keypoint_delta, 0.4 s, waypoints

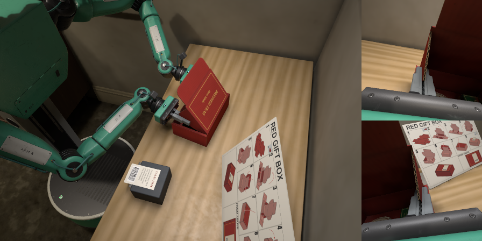R -38 791 586, 85 15 -50, -51 3 -86, 2. L 61 789 774, 90 12 -42, -42 -3 -91, 2. Base. Camera 905, -7 80 60, 100 8 0

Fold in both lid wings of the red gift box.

R501500501498499498503498505 L501502501494503489504503511 B500500500
